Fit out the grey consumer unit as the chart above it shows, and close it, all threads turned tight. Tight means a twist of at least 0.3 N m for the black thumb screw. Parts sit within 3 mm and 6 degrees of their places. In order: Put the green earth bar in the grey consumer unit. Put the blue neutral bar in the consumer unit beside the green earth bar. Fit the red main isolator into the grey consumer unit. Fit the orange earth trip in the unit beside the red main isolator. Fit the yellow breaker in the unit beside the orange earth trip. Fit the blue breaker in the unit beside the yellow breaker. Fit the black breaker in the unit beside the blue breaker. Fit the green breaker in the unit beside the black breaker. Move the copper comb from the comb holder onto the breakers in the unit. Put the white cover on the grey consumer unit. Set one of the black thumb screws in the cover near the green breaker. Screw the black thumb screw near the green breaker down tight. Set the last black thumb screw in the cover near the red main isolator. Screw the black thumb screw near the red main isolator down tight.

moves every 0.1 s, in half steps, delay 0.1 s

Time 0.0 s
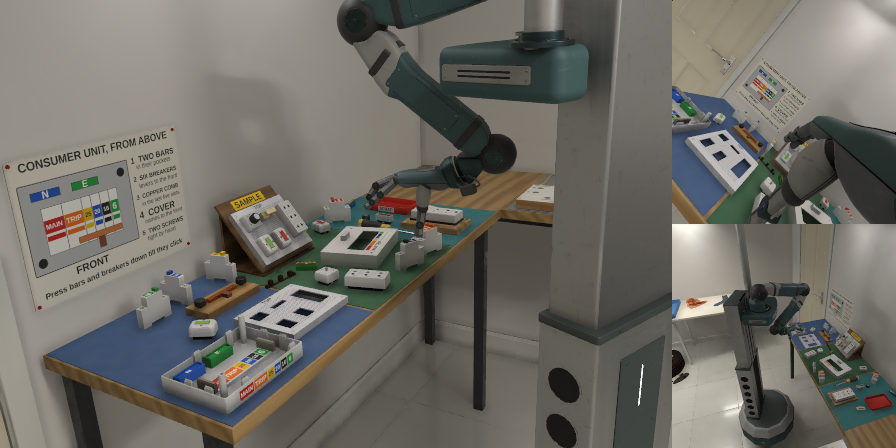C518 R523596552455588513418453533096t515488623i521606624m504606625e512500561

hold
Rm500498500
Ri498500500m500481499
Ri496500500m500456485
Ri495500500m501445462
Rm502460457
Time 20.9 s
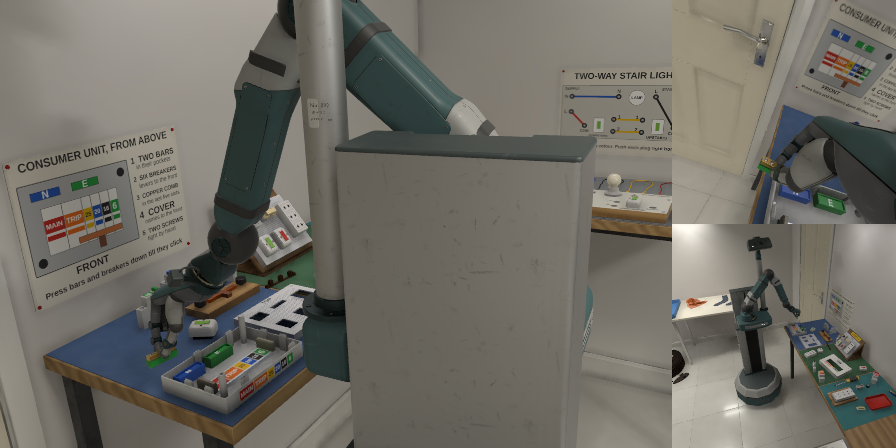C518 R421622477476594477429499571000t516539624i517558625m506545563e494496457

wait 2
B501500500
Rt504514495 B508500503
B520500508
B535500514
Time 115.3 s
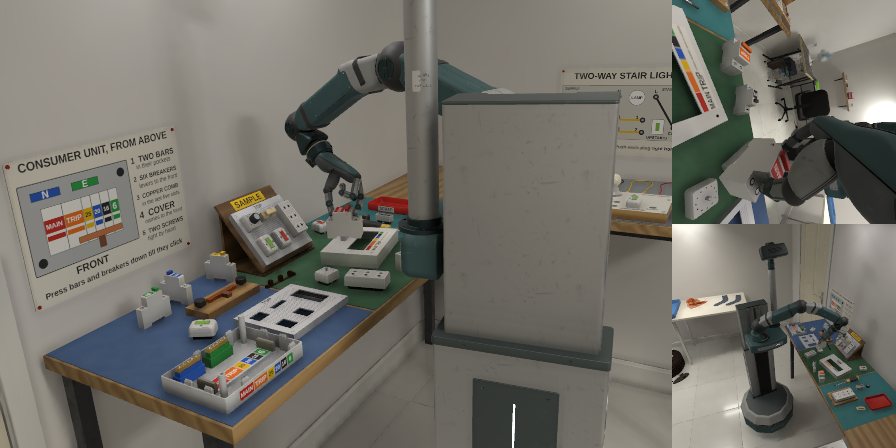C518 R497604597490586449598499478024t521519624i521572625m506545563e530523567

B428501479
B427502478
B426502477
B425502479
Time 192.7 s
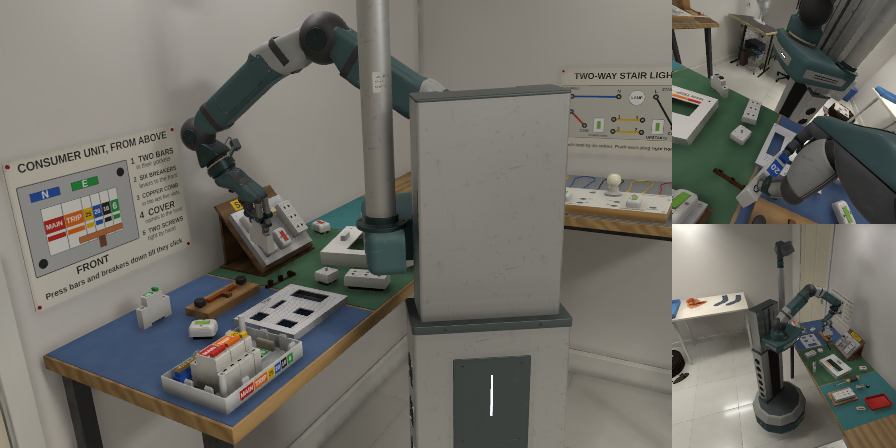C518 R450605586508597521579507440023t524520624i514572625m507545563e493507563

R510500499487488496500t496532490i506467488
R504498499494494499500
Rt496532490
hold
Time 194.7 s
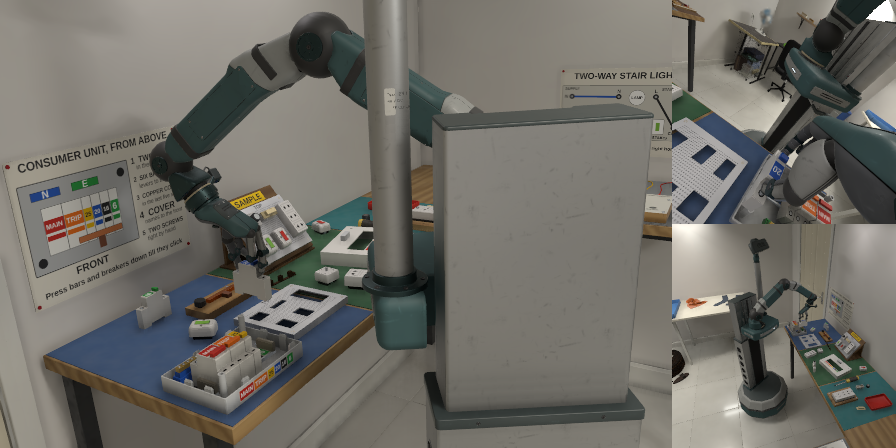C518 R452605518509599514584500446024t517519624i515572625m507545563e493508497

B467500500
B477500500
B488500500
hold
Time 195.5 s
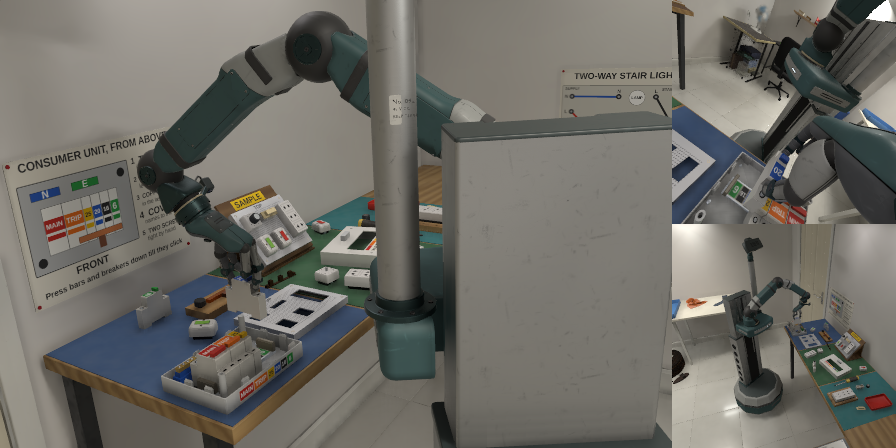C518 R453605503509599514584500446024t516519624i514572625m507545563e493508481

R501508504496496499500
R501518504492492499500t500533489
R500524502
R500526502
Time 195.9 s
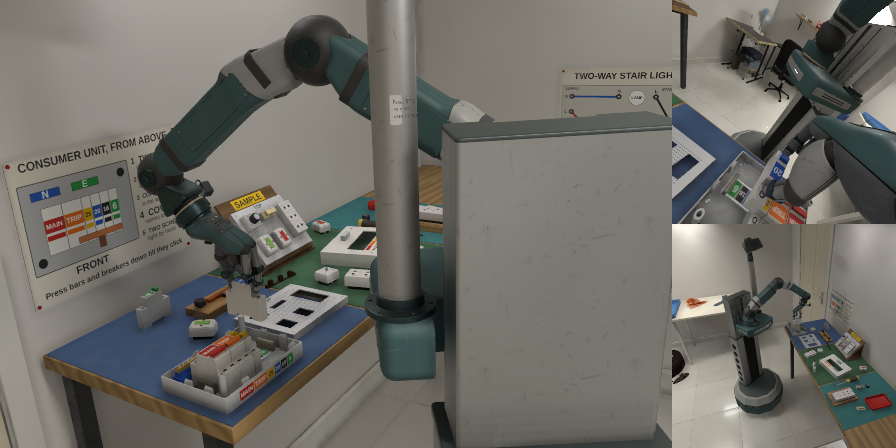C518 R452608503509599511586498449024t515519624i514572625m507545563e492510482

R500532500
R500540500
R500542498
R500542498t504533490
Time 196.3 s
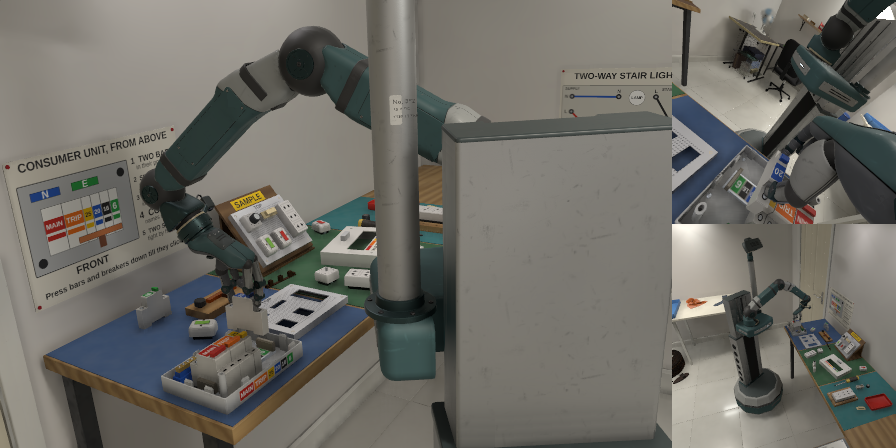C518 R452614503509599511586498449024t513519624i515572625m507545563e490513483

R497538494
R495536493
R495528493500500500500
R497522494500500500500
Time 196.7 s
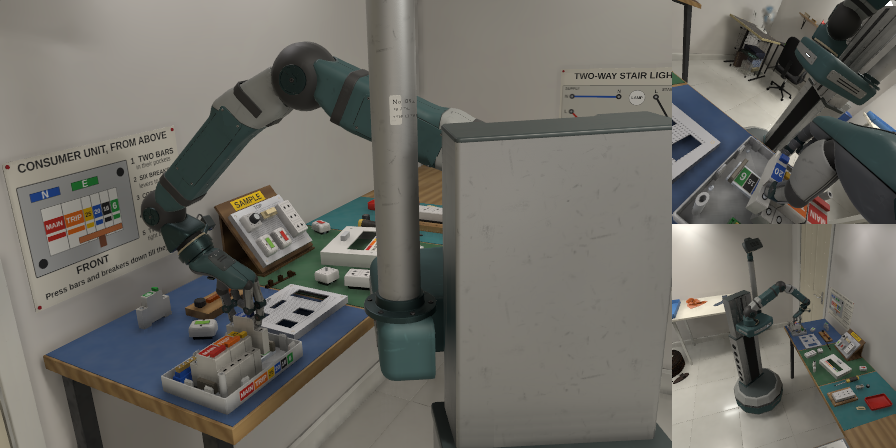C518 R452624502509599511586498449024t513519624i515572625m507545563e486520483

R499516496500500500500
R500514498
R500510500t505533490
R500508500
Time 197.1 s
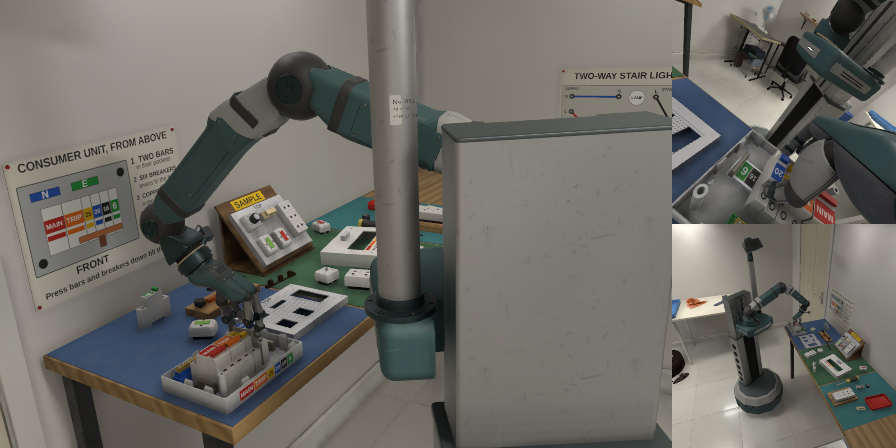C518 R451628501510599512586498449024t514519624i515572625m507545563e485522483

R500512500
R500516500500500500500
R502520500
R502528500
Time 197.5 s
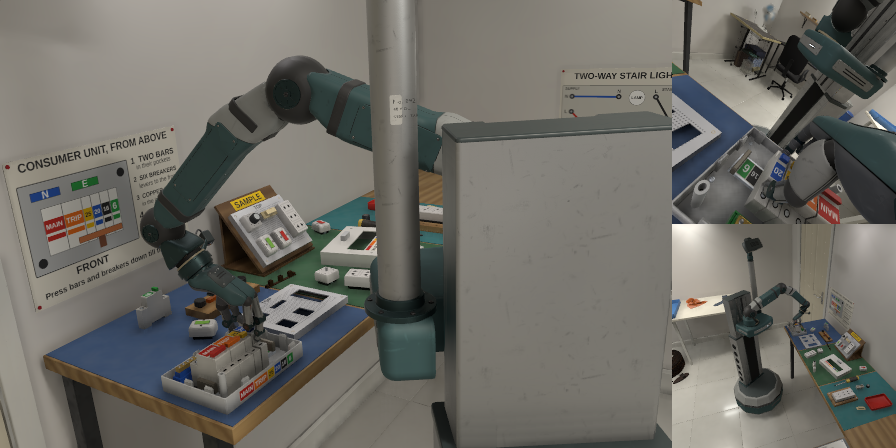C518 R451629501510599512586498449024t515519624i515572625m507545563e485523483

R500534500
R500538500t503534490i505468489
R500538502
hold
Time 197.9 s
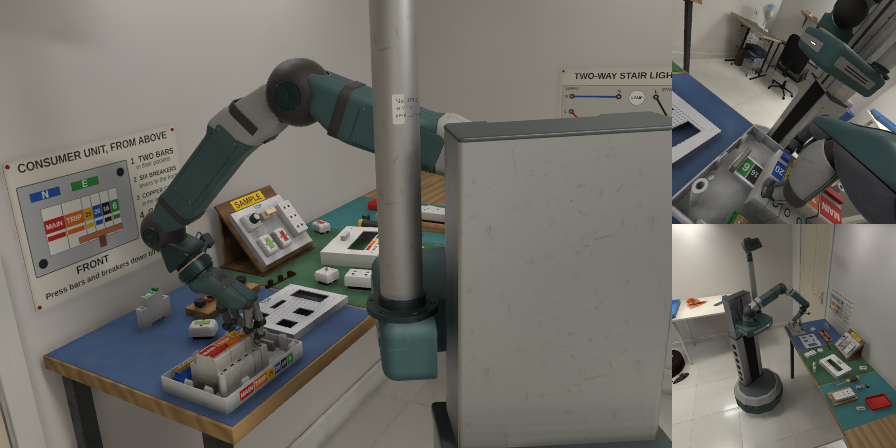C518 R451630501509599512586498449024t516519624i515571625m507545563e484524483

hold
R503518506
R503502506
R503494506
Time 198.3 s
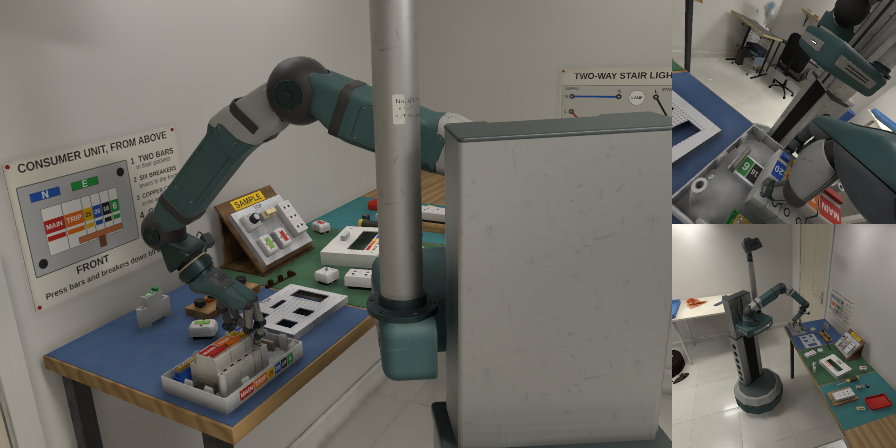C518 R451630501508599512586499450024t517519624i515572625m507545563e485523483

R503492504
R503492504
hold
hold
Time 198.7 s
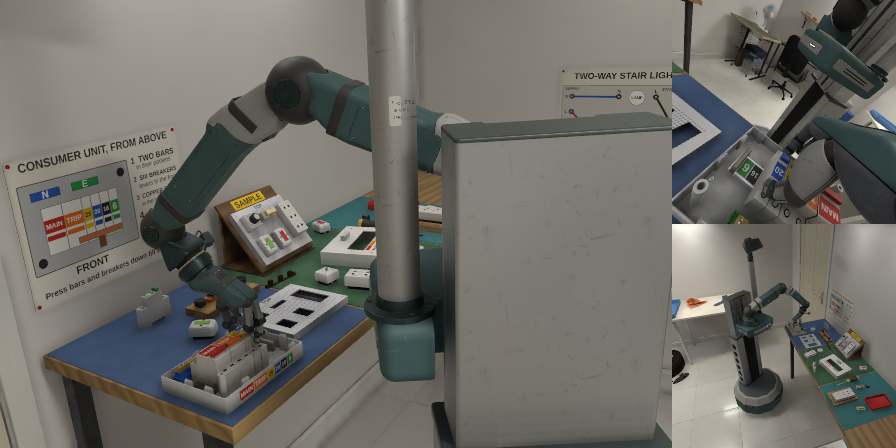C518 R451630501510599512586498449024t515519624i514572625m507545563e485523483

Rt503526493i505474492
Rt501509499i501491499
Rt500499500i500501500
Rt500497500i499503500
Rt501496500i500505500
Rt501492500i501509500m500499505
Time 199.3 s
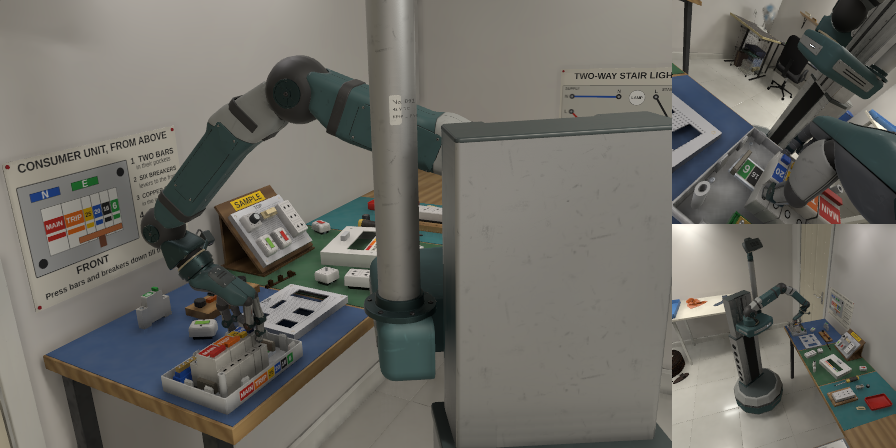C518 R451629502510599512586498449029t514516624i514575626m507545563e485522483

R500500498t501494500i501507500m500500506
Rt500497500m500500506
R500498500i501500500m500500506
R500482500t500501500
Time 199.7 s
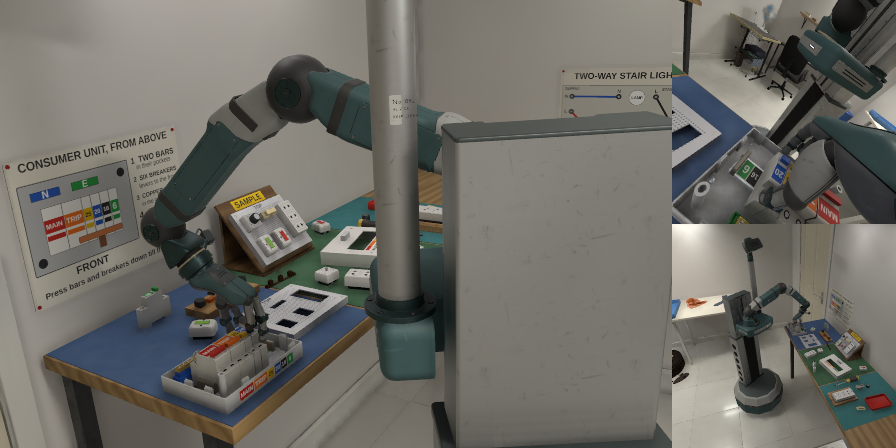C518 R451629501510599512586498449038t515510624i515583626m507544570e485522483

R500462500t500499500i500501500m500500503
R502444500t500499500
R502436498502502498500
R501446496506508497500m500500501
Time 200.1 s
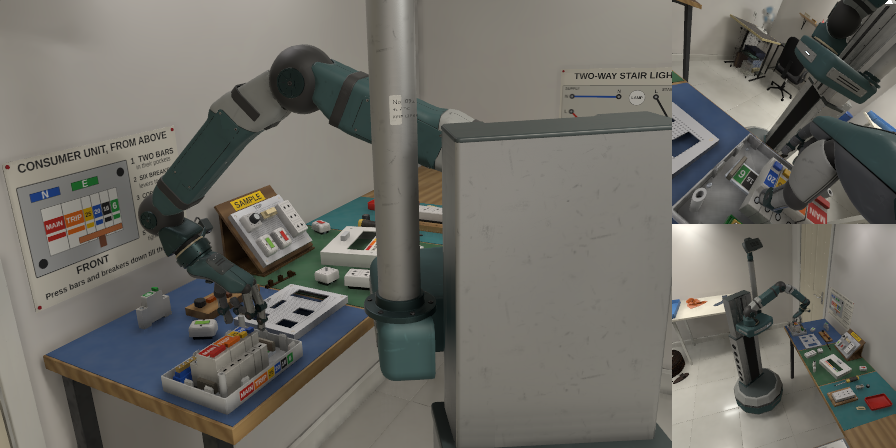C518 R451620501510599512586498449039t515510624i515583626m507544573e488516482

R501466492512512496500
R500486488515516494500
R500496484519520493500
R501502482523524493500
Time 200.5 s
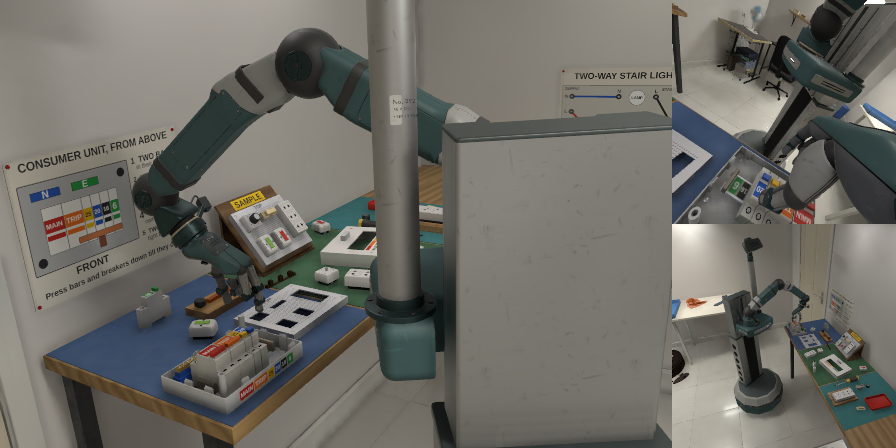C518 R452613499515597520580500441039t515510624i515583626m507544574e489513480

R501502480527530490500
R503502477531534490500
R503502475535538491500
R503504475539542490500
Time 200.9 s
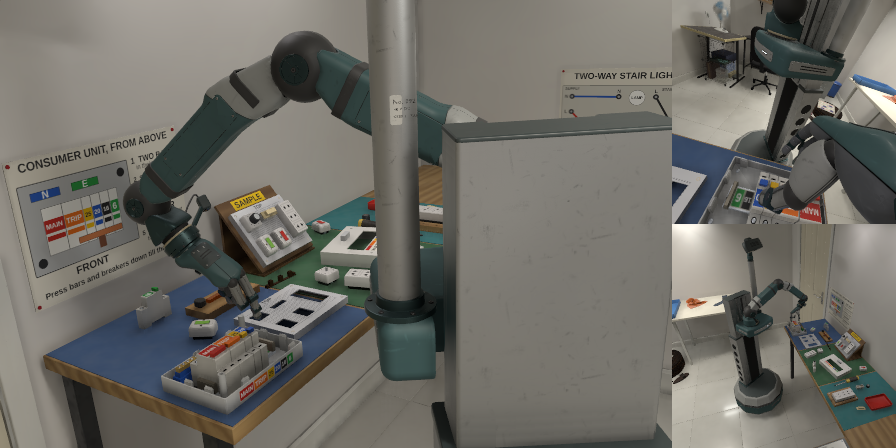C518 R452613496525591534568508427039t515510624i515583626m507544574e488514477

R502504473543548488500
R502504473545552488500
R504504473547554489500
R506504471551558489500
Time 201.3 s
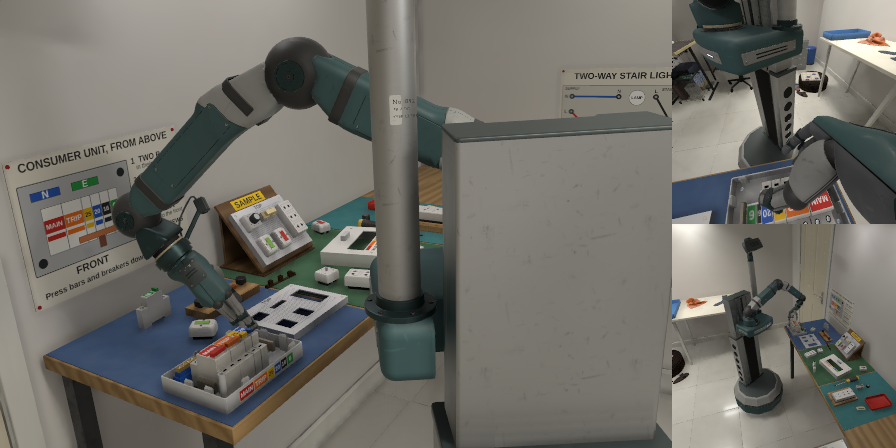C518 R454613489550572549537533413039t515510624i515583626m507544574e485517473

R506506473553564488500
R506506475555566490500
R506504475557570490500
R508504475559572488500
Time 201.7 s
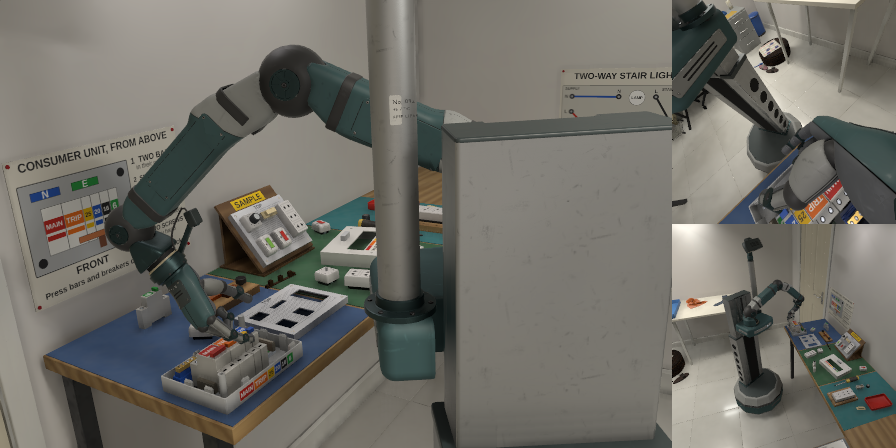C518 R456614483577548542500566425039t515510624i515583626m507544574e484519471

R511504476559576488500
R513504480561578489500
R515502480561578489500
R515500480561580489500
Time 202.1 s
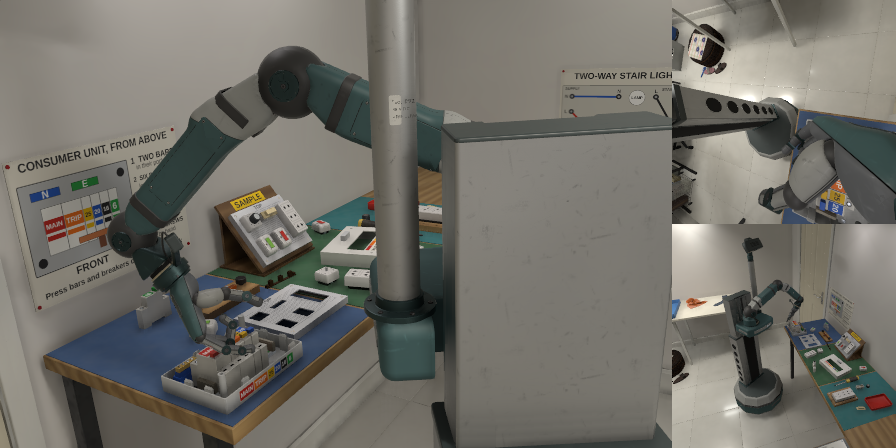C518 R459614476596528509476592470039t515510624i515583626m507544574e484517471

R517500479563580489500
R519500479563580487500
R521498479561578487500
R523496478561576489500
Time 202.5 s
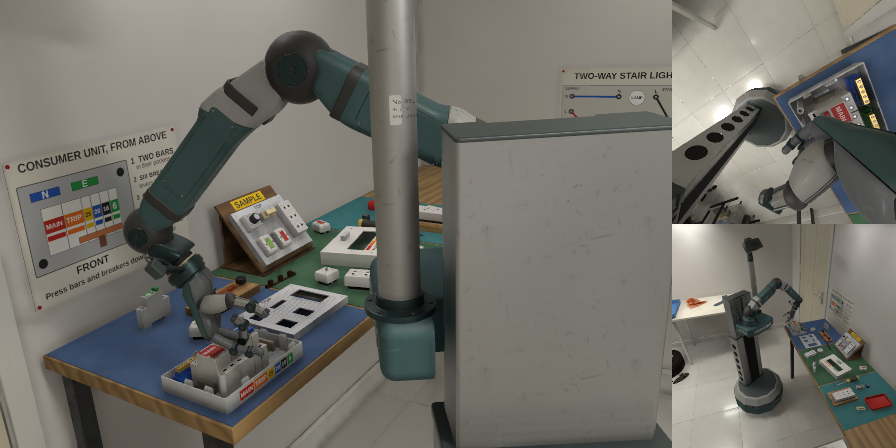C518 R463614470589526464484595528039t515510624i515583626m507544574e488511471

R523496477561576489500
R525496476559572488500
R525496474559570488500
R523494475557566490500
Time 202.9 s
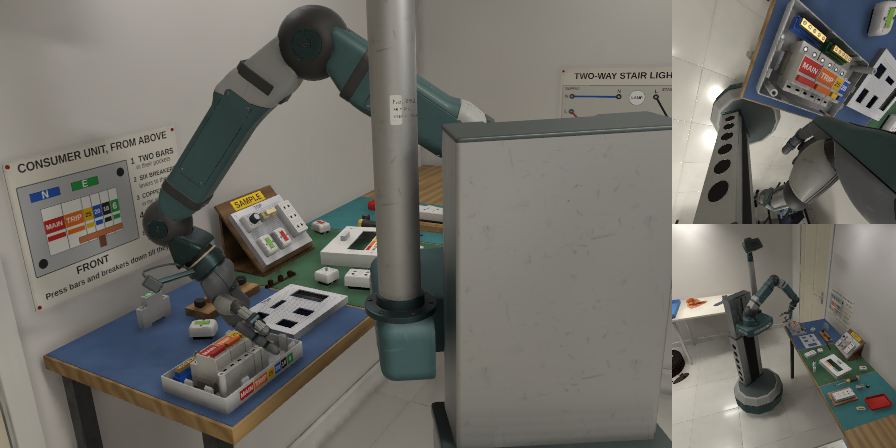C518 R467614464563544436518572567039t515510624i515583626m507544574e494503468

R523494475555562492500
R523494475553560492500
R523496477551556493500
R521496477550552495500
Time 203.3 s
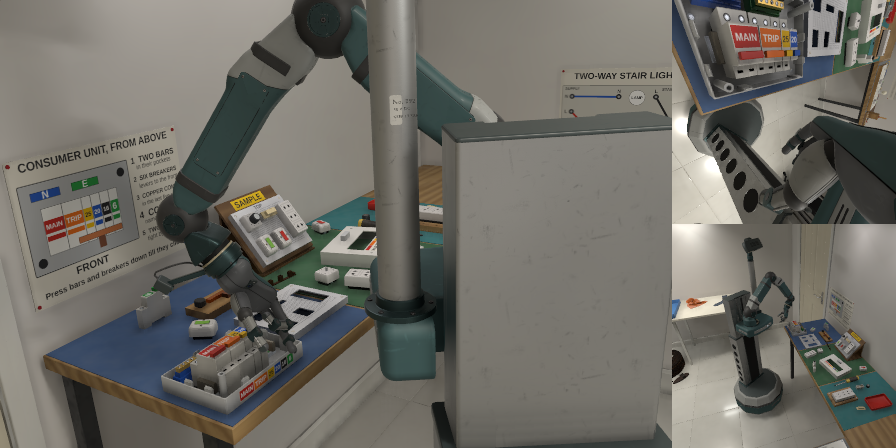C518 R471614459539565435551544574039t515510624i515583626m507544574e498498464

R519496477546548495500
R519496479544544498500
R518496481540540498500
R516496484536536499500
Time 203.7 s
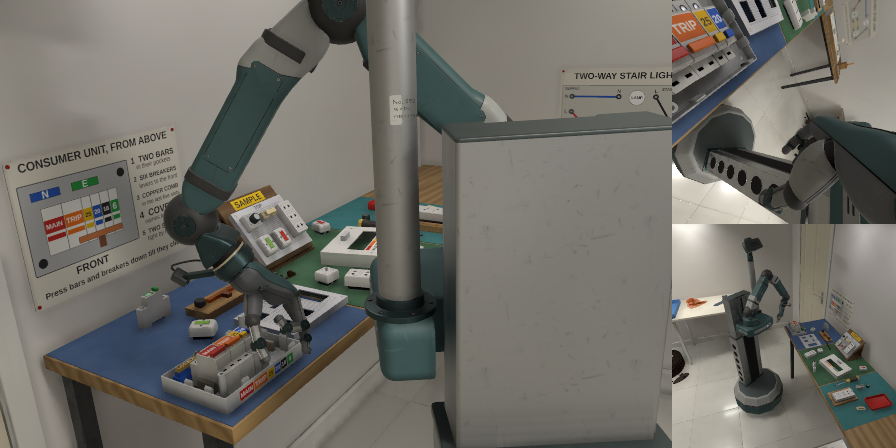C518 R474614455519585452577518562039t515510624i515583626m507544574e502494459

R514498484532532499500
R512498486528528500500
R510498488524524501500
R509500491520520501500
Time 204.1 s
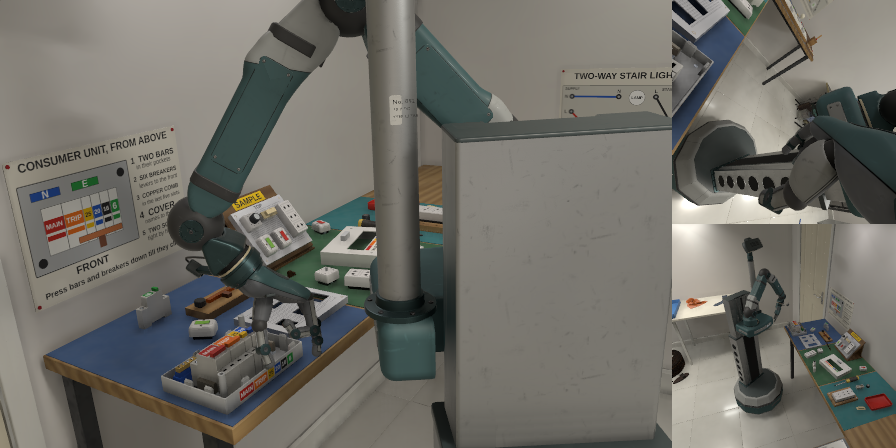C518 R477613452509595471590504544039t515510624i515583626m507544574e504492454

R507500493516516500500
R505500495510510501500
R502500498506506501500
hold
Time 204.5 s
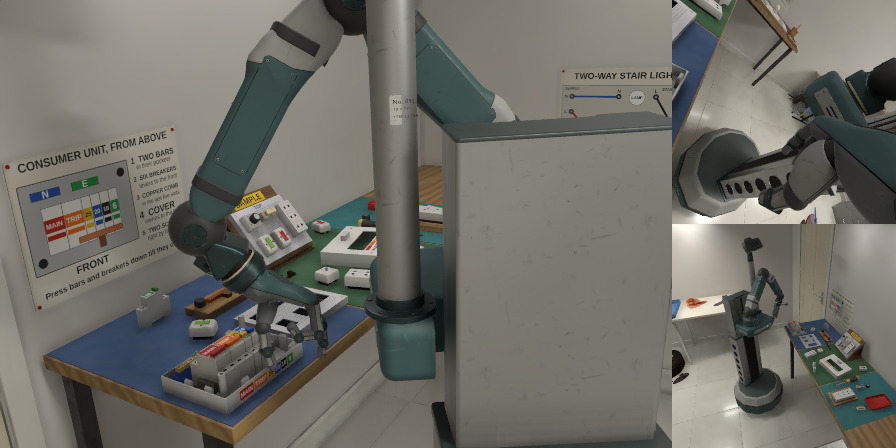C518 R478613451506598483594500533039t515510624i515583626m507544574e505492452

hold
hold
B504500494
B510500484
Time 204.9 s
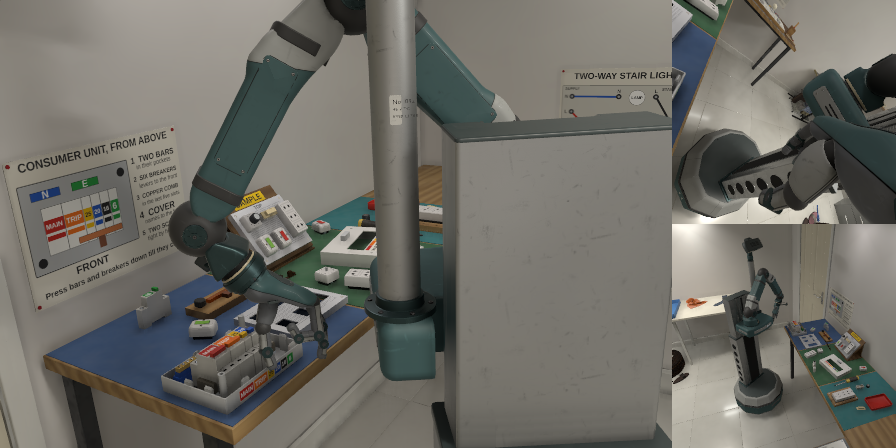C518 R478613451505599484595500532039t515510624i515583626m507544574e505492453

B517500472
R503500506 B523499461
B529499451
B534498444
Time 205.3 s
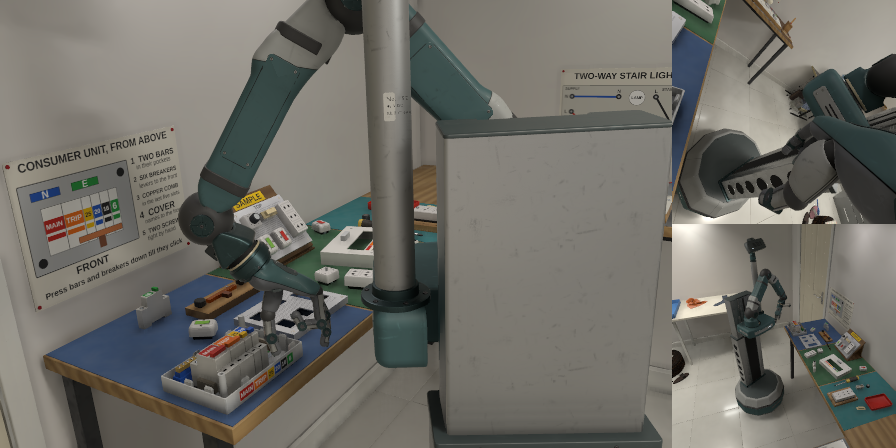C518 R480613466504599483597500523039t515510624i515583626m507544574e507492468

B539498436
B543497430
R500498502500502500500 B546497426
B547497424
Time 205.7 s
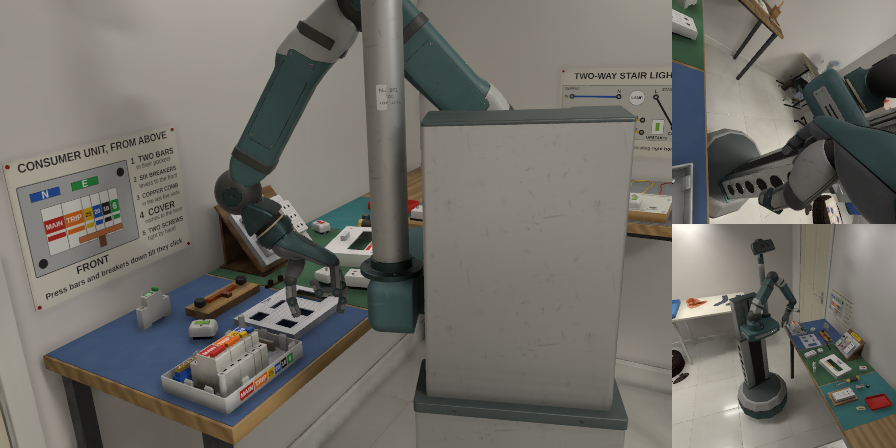C518 R487613494501599483600500506039t515510624i515583626m507544574e513492489

R502500502500500500500 B547496422
B547496422
B546497426
B544497431
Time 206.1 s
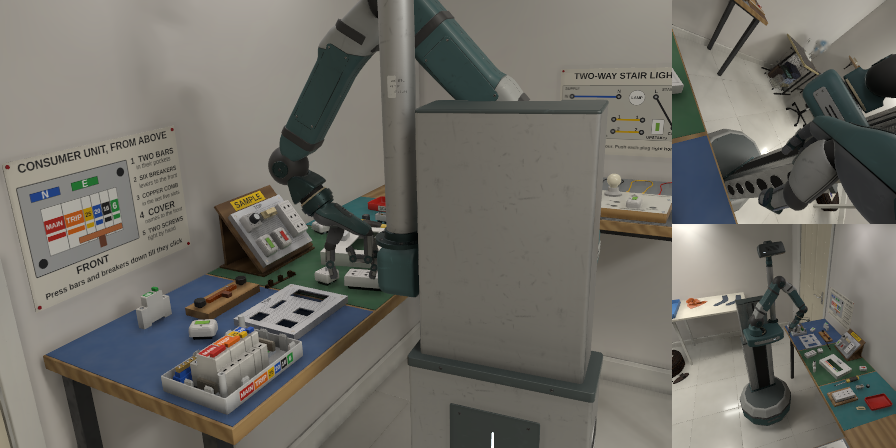C518 R506613535496598483598500479039t515510624i515583626m507544574e532492525

B540497434
B536498442
B531498451
R497500496 B525498460
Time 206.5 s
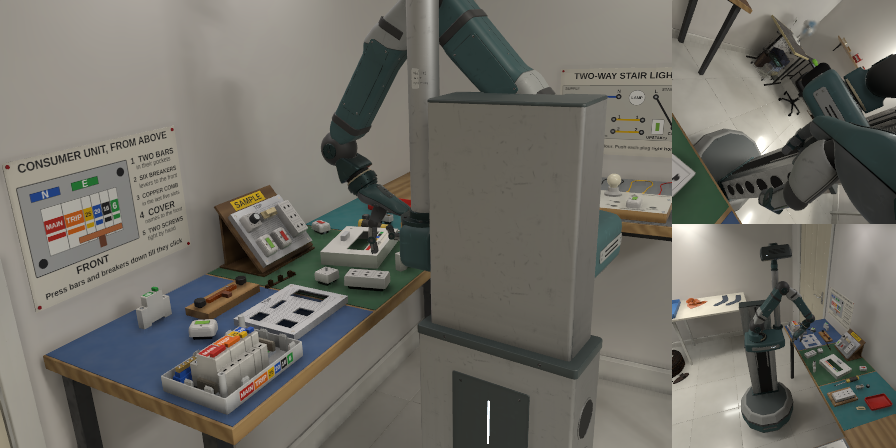C518 R526613560493598484592500460039t515510624i515583626m507544574e549492545

R497500496 B518499470
B512499482
hold
B504499502
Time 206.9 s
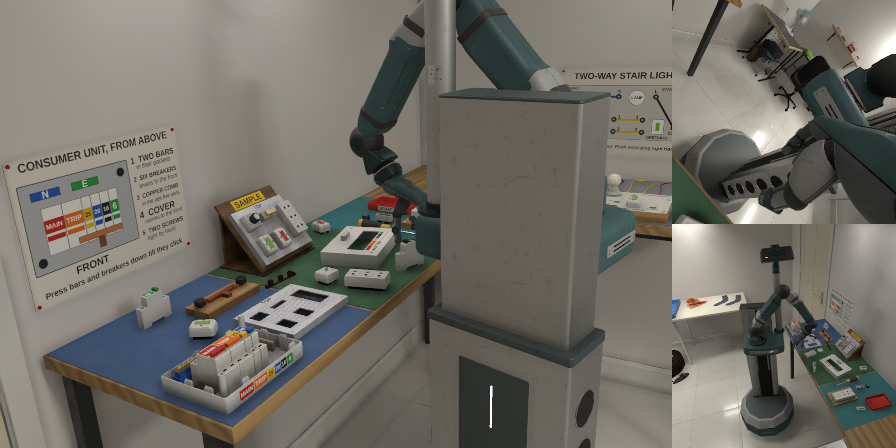C518 R536613569492599485589500454039t515510624i515583626m507544574e555492550

B509499511
B518499521
R502500502 B525500532
B533501543
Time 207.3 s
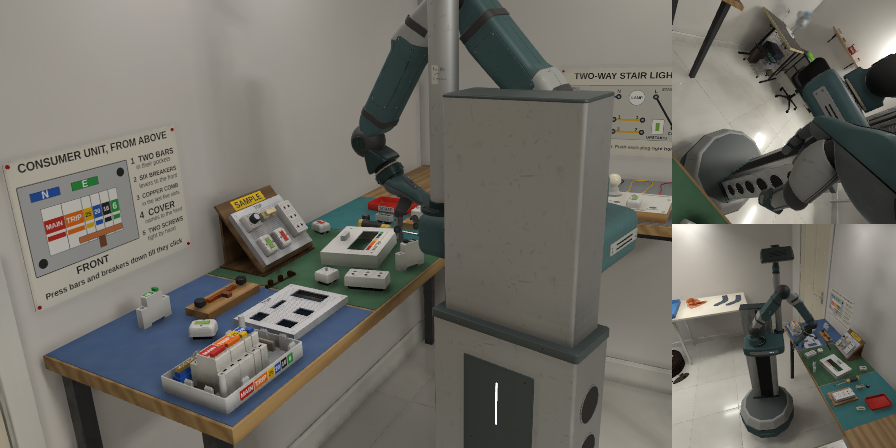C518 R537613571493599485590500456039t515510624i515583626m507544574e558492554

B539501551
R500500500 B546502558
B551503566
B556504572
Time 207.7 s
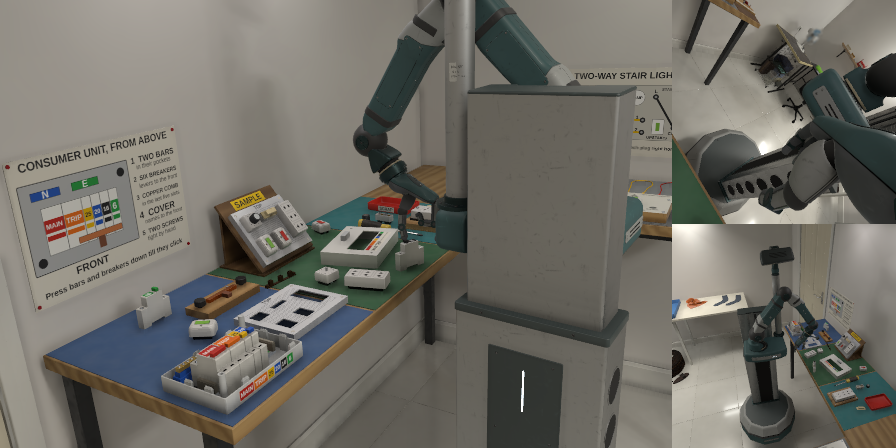C518 R540613575495599484595500468039t515510624i515583626m507544574e562492560

B560504576
B564505578
B567506582
R500500500 B568506583
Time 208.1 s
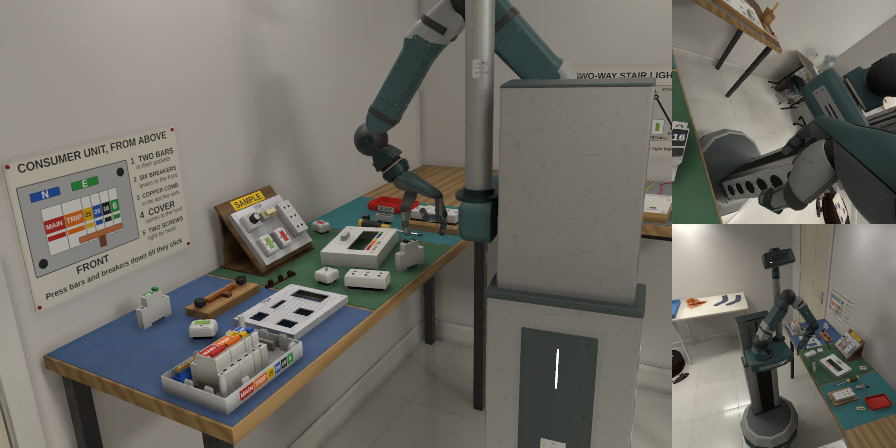C518 R543613583498599483599500489039t515510624i515583626m507544574e567492573

R498500498500498500500 B569506583
B570506582
R500500502 B569506581
R500500502500500500500 B566506578
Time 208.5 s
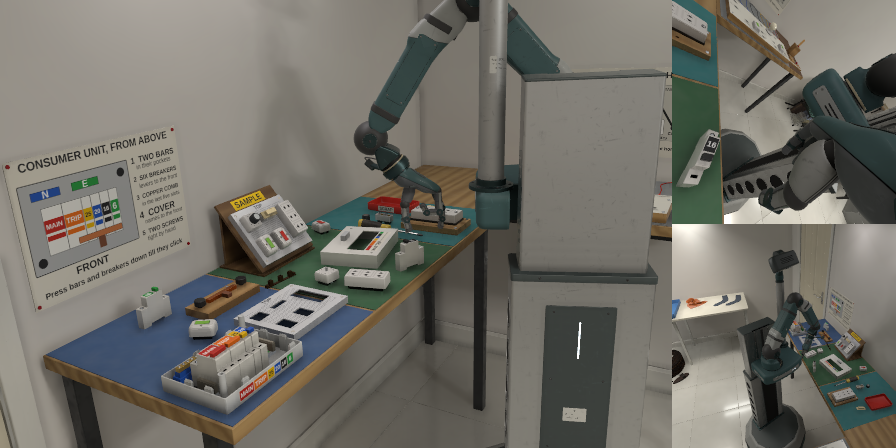C518 R544613593502599483599500515039t515510624i515583626m507544574e570492590

B564506574
B561505568
R500500502 B556504562
B551504558
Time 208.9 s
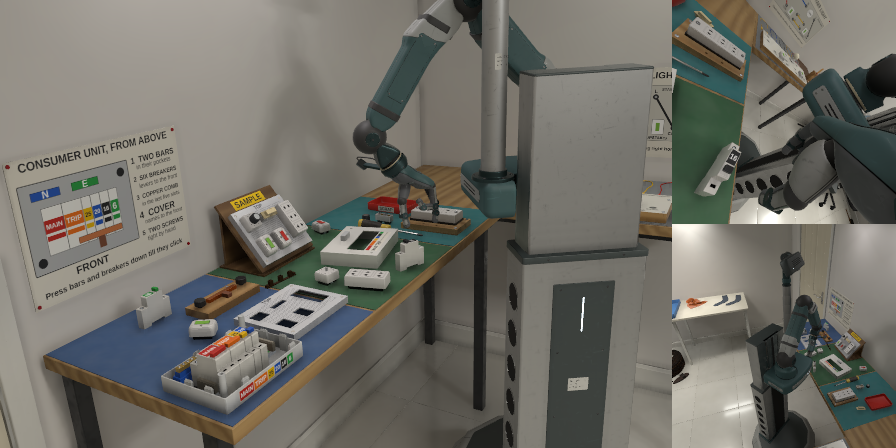C518 R542613604507599484592500540039t515510624i515583626m507544574e568492609

B545504553
B539503544
B532502534
B525502526
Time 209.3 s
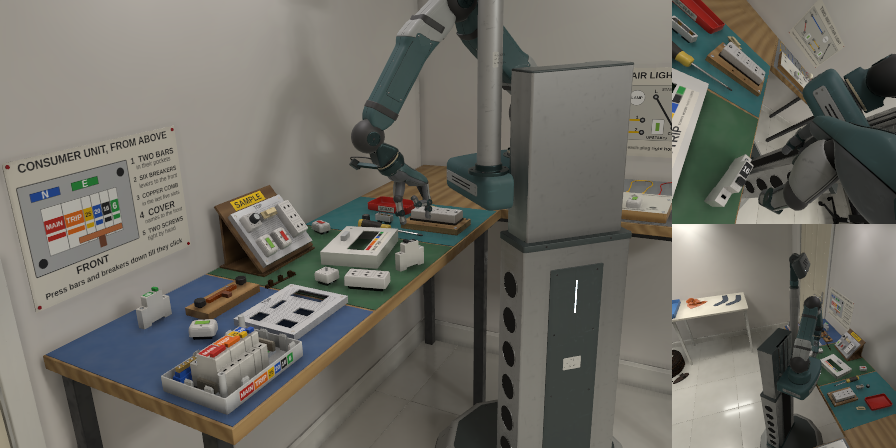C518 R540613610509599485584500554039t515510624i515583626m507544574e565492619

R500500500 B518502519
B510502510
hold
hold
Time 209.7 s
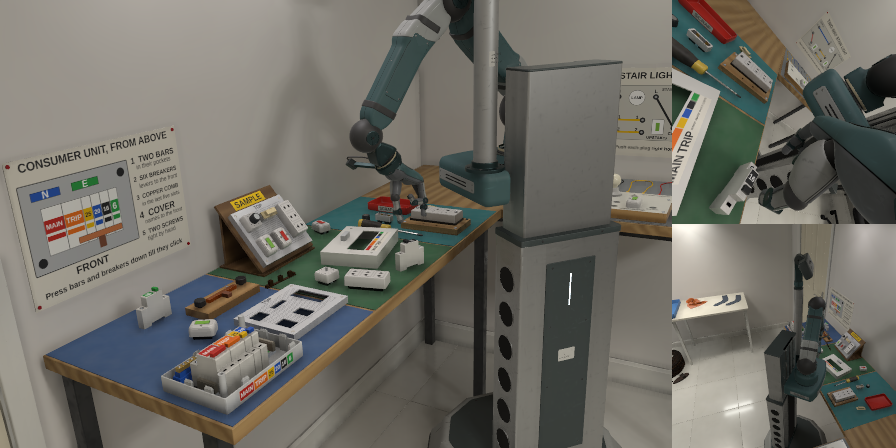C518 R539613613510598486582500558039t515510624i515583626m507544574e564492622

hold
R500498502500500500500
hold
hold
